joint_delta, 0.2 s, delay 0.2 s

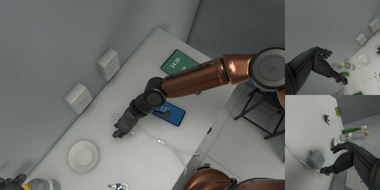R joints 23 80 39 72 -39 25 -84, 601 -26 69, 34 0 -94, 0 100 0, 62, tips 13 2 105, 20 77 106, 5 77 105, -9 34 56. L joints -9 14 0 88 -30 45 17, 543 200 496, 0 0 -100, -100 0 0, 81, tips 13 10 103, 18 -89 104, 3 -89 105, -11 -90 102. Torso joints 236. Camera 441 96 865, 20 -30 -93, -81 -59 1

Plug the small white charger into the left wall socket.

R504511501491499500491501t500500500i500499500m500500500r500500500
